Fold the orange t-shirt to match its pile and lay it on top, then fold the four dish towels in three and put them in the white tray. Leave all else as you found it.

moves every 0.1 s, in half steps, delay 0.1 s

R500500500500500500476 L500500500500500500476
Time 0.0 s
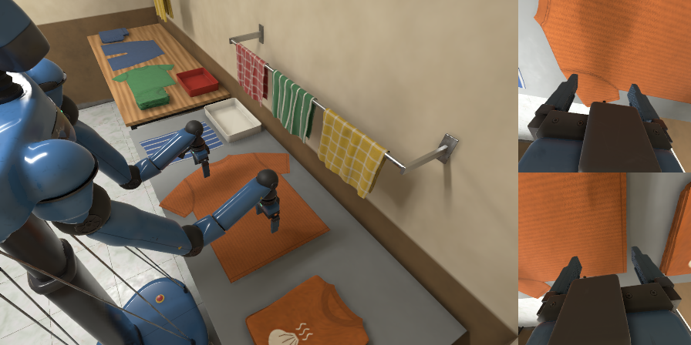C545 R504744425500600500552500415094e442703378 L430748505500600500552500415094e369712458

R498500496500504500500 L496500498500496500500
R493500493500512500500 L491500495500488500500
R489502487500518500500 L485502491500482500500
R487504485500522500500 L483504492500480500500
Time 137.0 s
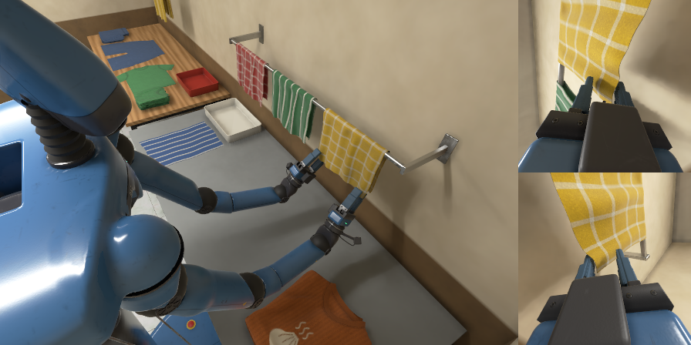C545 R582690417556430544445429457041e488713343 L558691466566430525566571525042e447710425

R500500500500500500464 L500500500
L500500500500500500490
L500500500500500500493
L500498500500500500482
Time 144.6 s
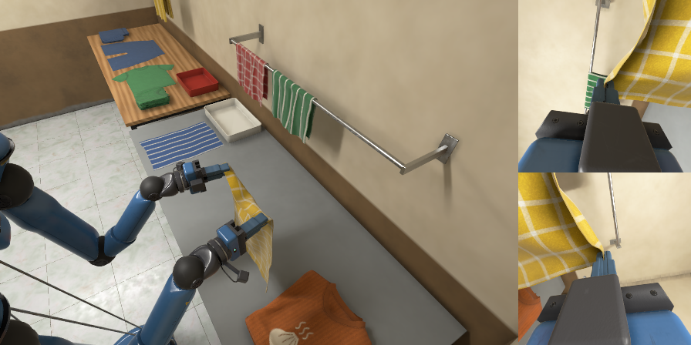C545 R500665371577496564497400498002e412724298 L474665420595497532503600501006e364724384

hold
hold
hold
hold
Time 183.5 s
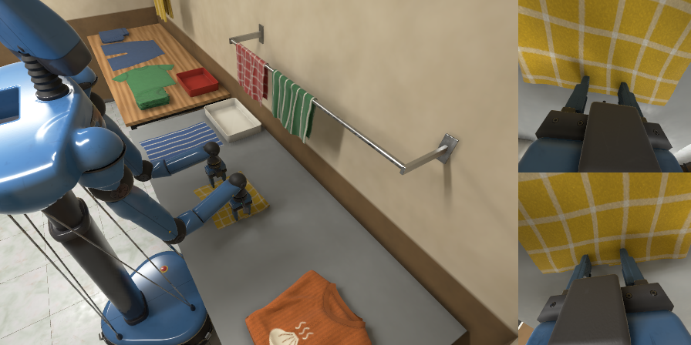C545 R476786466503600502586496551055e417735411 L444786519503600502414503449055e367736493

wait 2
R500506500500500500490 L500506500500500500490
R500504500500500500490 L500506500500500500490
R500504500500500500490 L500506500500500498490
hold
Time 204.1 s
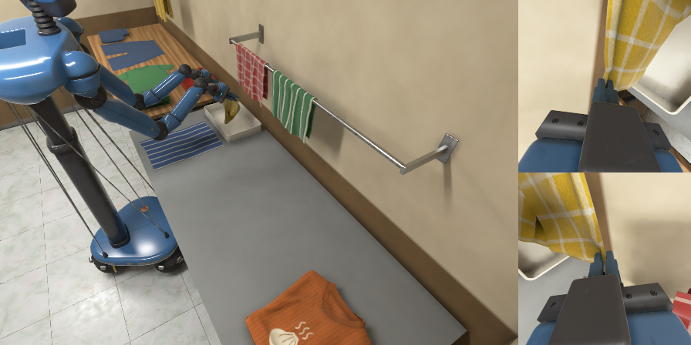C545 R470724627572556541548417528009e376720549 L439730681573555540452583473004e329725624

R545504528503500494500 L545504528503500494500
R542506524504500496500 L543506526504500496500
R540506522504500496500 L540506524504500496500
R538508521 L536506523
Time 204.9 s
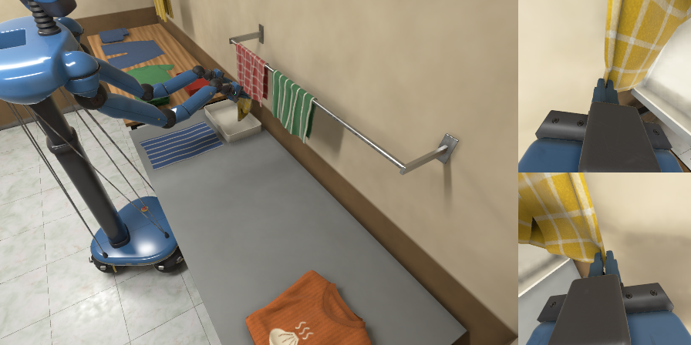C545 R487727637575550542544414525009e386708556 L457733691575550543456587476004e341714630

hold
hold
hold
hold
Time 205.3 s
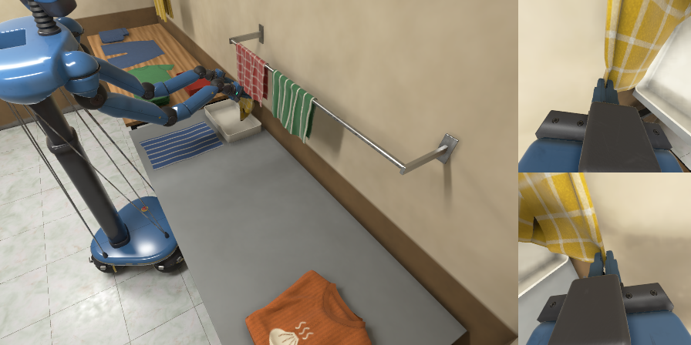C545 R487727638575550543544413525009e387707557 L457733691575550543456587476004e342713630

hold
L500500502
hold
hold
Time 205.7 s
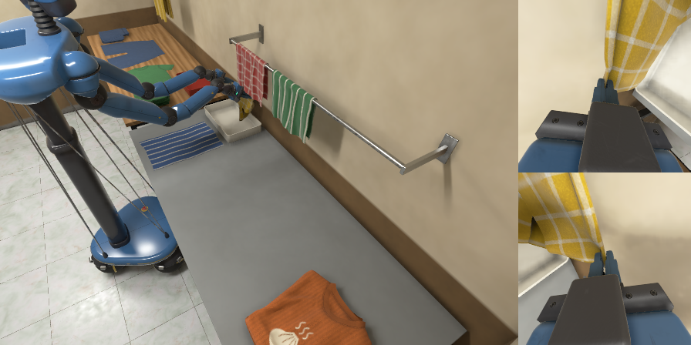C545 R488727638575550542544414525009e387707557 L457733692575550543456587476004e342713631

hold
hold
hold
hold
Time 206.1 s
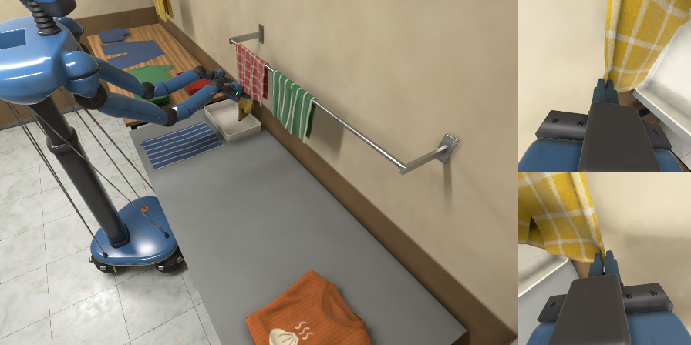C545 R487727638575550542544414525009e387707557 L457733692575550543456587476004e342713631

hold
hold
hold
hold
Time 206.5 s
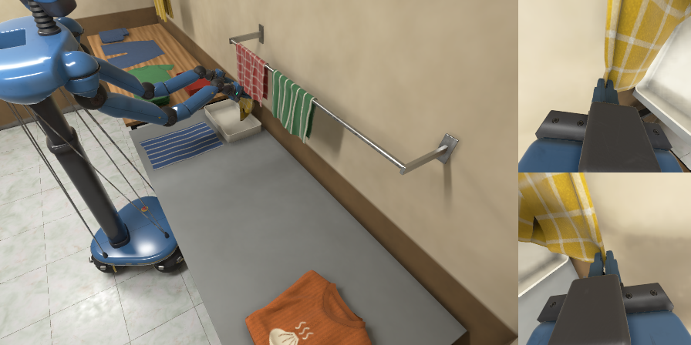C545 R487727638575550542544414525009e387707557 L457733692575550543456587476004e342713631

hold
hold
hold
R483496486500500502500 L483494486498500502500
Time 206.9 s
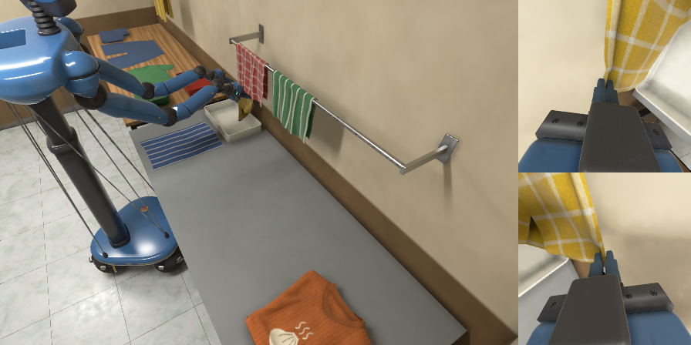C545 R487727638575550542544414525009e387707557 L457733692575550543456587476004e342713631

R467490473498500502500 L467490473
R461488466498500502500 L461488466498500502500
R460488462498502504500 L460488462498500504500
R462490457498500504500 L462490457498500504500
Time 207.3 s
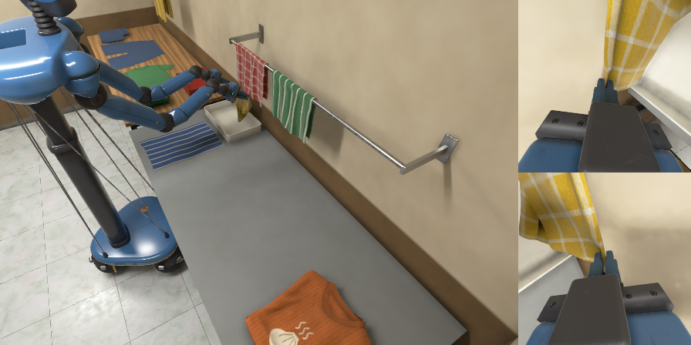C545 R479725630574552542546415526009e381715552 L449731684574552542454585474004e336720626

R464490457496500504500 L464490457496500504500
R465492453496500504500 L466492455496500504500
R465492451498500504500 L467492451498500504500
R469492447498500504500 L469492449498500504500
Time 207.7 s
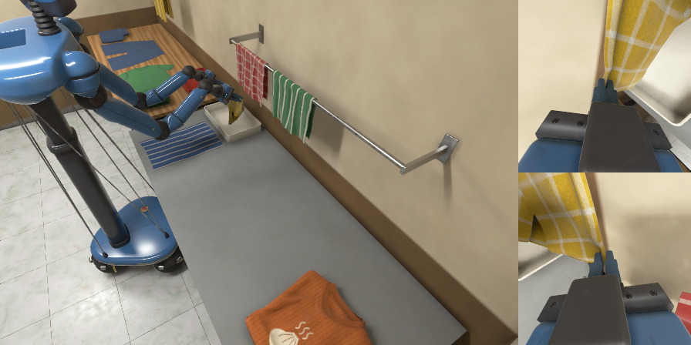C545 R471723620572556541548417527009e376722545 L441729674573556541452583473004e330725621

R473494446496502504500 L471492448498500504500
R479496448496500504500 L477496448498500504500
R483498447498500504500 L483500449496500504500
R491500445498500504500 L491500445496500504500
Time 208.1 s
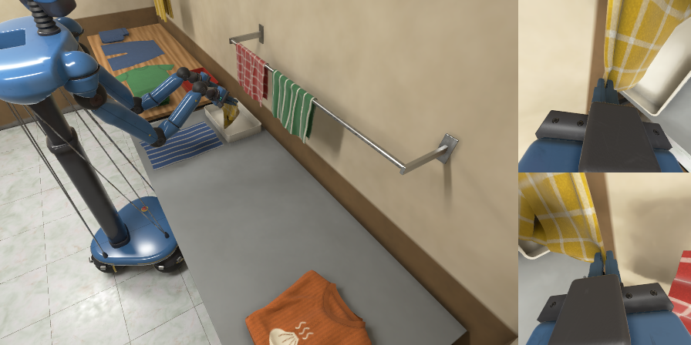C545 R466722608571559540551419529009e372727539 L436728663571559539449581471004e326729616

R496502440496500504500 L496502440498500504500
R502504432 L502502434498500504500
R505506425498502504500 L505504425498500504500
R511506421498502504500 L509508421498500504500
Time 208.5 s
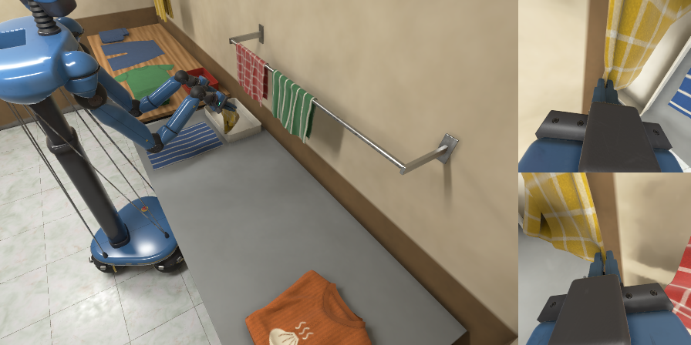C545 R466723593569561539553421530009e371730531 L436729648569561539447579470004e326730610

R514510418498500504500 L514510418
R518512418498500502500 L518510418498500502500
R523512420496500502500 L523512420498500502500
R525512423 L525512423498500502500
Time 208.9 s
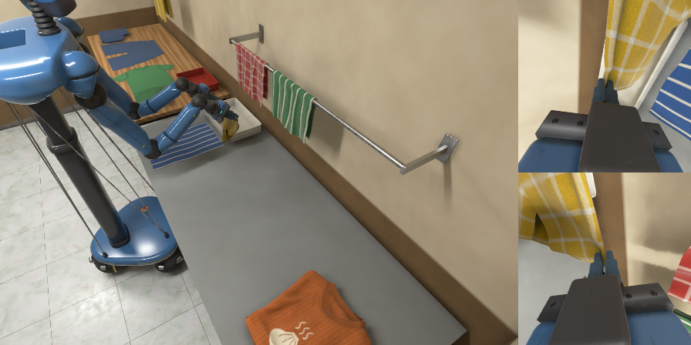C545 R470726575568563538555423531009e370732524 L440732629568563538445578469004e328729604

R525514427498500502500 L525512427498500502500
R528514437 L526512437
R529514445 L529514445
R528516451 L530516451
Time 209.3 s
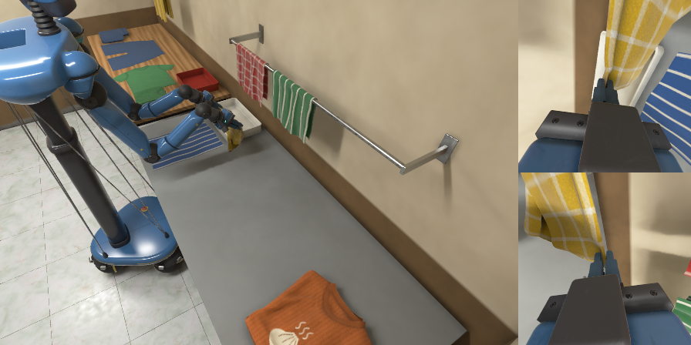C545 R476729561567564537556423532009e371733518 L446735615567564538444577469004e332726598

R528520455 L526518455
R526522459 L526520459
R525524462 L525522462
R525528464 L525522466
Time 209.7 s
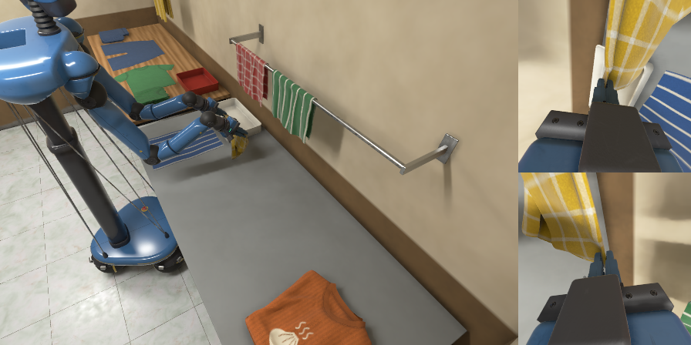C545 R482734551567564537556423532009e373732515 L452739605567564538444577468004e336723594

R525528466 L525526468
R523528472 L523526470
R524528474 L522526474
R524528476 L524524478
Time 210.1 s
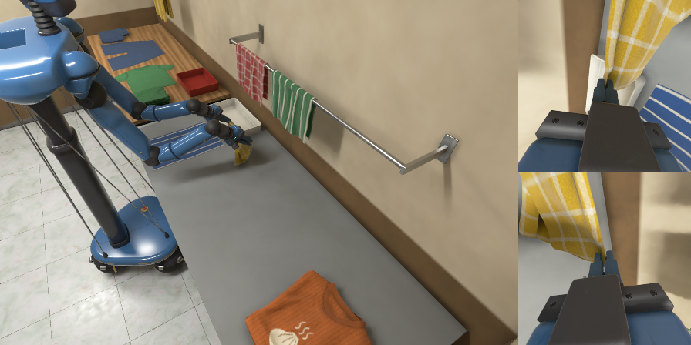C545 R488741544567564537556423532009e374732513 L457745598567564538444577468004e340720591

R522526480 L522524480
R521524484 L520522482
R519522484 L517522486
R511514491 L511512491
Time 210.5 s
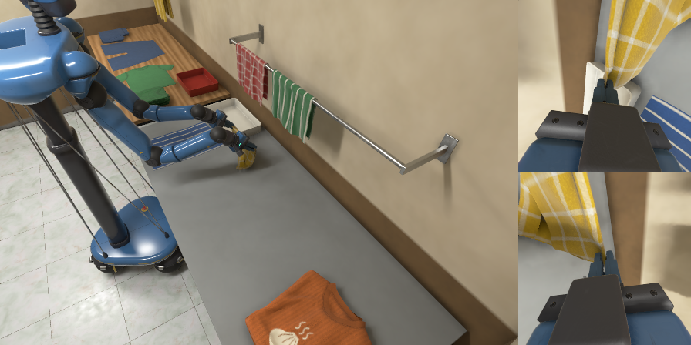C545 R493747540567564537556423532009e377731511 L462751595567564538444577468004e345716589

hold
hold
hold
hold
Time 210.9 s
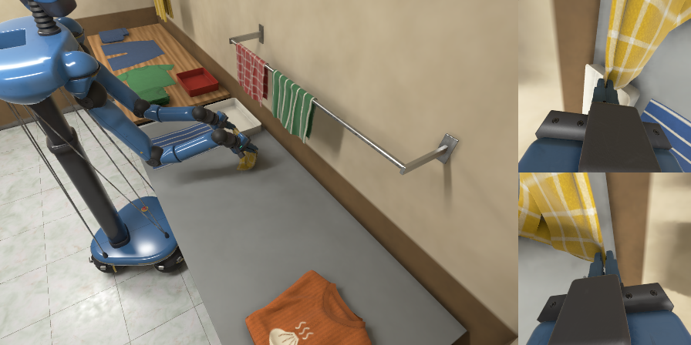C545 R493747540567564537556423532009e377731511 L463751594567564537444577468004e345715589

hold
hold
hold
hold
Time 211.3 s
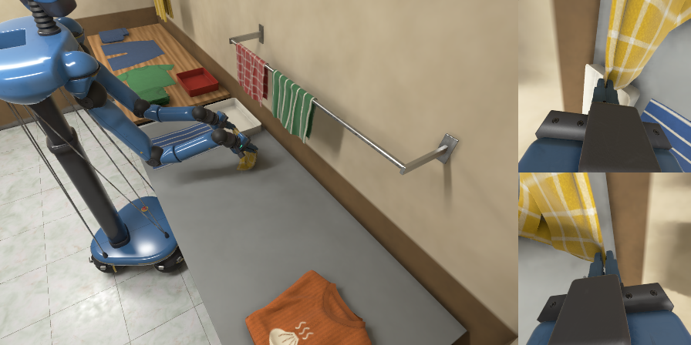C545 R493747540567564537556423532009e377731511 L463751594567564537444577468004e345715589

hold
R496510498 L496510498
R491524495 L492522497
R487532493 L487530493
